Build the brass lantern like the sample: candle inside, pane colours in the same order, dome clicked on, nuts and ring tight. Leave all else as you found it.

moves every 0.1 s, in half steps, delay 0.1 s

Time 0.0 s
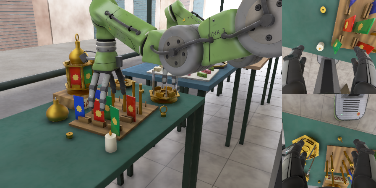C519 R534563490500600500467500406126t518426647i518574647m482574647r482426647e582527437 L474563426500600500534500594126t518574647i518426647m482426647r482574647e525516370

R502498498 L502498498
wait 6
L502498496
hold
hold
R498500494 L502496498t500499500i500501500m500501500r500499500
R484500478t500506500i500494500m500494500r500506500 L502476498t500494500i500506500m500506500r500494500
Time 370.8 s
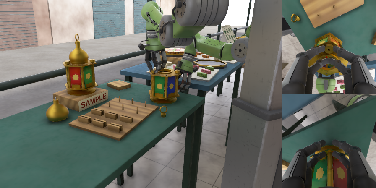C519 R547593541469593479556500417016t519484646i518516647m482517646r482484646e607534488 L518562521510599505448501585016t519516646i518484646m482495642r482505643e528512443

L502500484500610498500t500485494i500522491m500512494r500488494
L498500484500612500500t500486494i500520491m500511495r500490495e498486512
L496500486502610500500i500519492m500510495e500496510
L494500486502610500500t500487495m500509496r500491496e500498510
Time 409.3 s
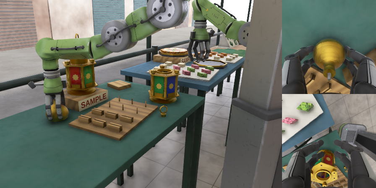C519 R571554543501600500550500413026t519479646i518521647m482521647r482479646e610518482 L414596469500600500482500598072t519544646i518456646m482456646r482544647e484516441

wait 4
L502480500e506512498
L502458500
L504434500
L502414498
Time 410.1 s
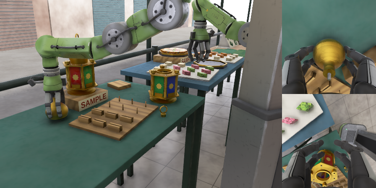C519 R571555543502600500550499413026t519479646i518521647m482521647r482479646e610519482 L414592469500600500482500598072t519544646i518456646m482456646r482544647e485518441

L504400498
L502390498
L502386500500502500500
L506386502
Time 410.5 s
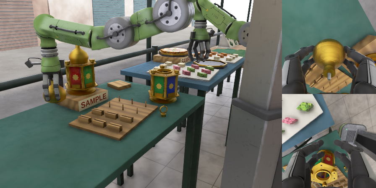C519 R571554543501600500550500413026t519479646i518521647m482521647r482479646e610519482 L414572469500600500482500598072t519544646i518456646m482456646r482544647e487513440

L530398510500504498500
L556416520500504498500
L582450530
L600478538498504500500
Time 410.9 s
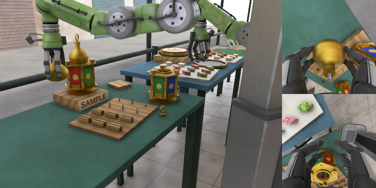C519 R570554543502600500550499413026t519479646i518521647m482521647r482479646e610519482 L420552472500600501484499599072t519544646i518456646m482456646r482544647e490506441

L608496540
L608500540500504498500
L608502540
L606502542500502498500
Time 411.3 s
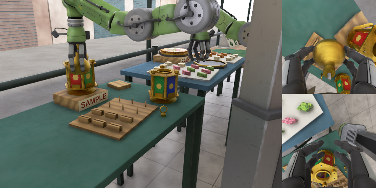C519 R571554543501600500550500413026t519479646i518521647m482521647r482479646e610519482 L441549480499600500486500599072t519544646i518456646m482456646r482544647e504508440

L606502544500504498500
L606502544
L604500546500502498500
L604500548500502498500
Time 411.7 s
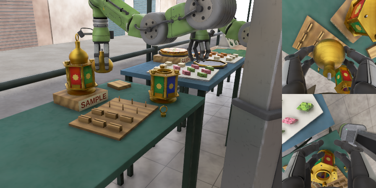C519 R571554543501600500550500413026t519479646i518521647m482521647r482479646e610519482 L463550489499600500488500599072t519544646i518456646m482456646r482544647e516511438

L602500552500504498500
L602502554500504498500
L600502554500504498500
L598500554
